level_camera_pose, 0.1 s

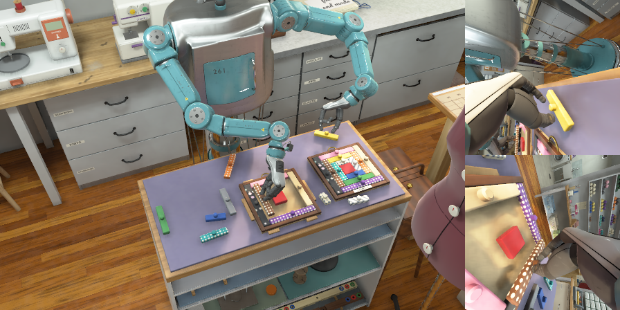R 69 1229 1008, -52 83 -19, 34 0 -94, 3, tips 15 34 125, 16 59 126, 7 45 65. L 334 1245 1350, -20 85 -49, 93 0 -37, 17, tips 15 -25 125, 15 -70 125, 7 -43 74. Base. Camera 1293, -2 71 70, 100 3 0
R517807502448583481534500406003t500500500i500500500m500500500 L584811588480585451593500463017t500500500i500500500m500500500 B500500500

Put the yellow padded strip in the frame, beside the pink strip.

R517809502448583481533499406000t501508498i501492498 L583814588480585451592500462010t500495500i500505500
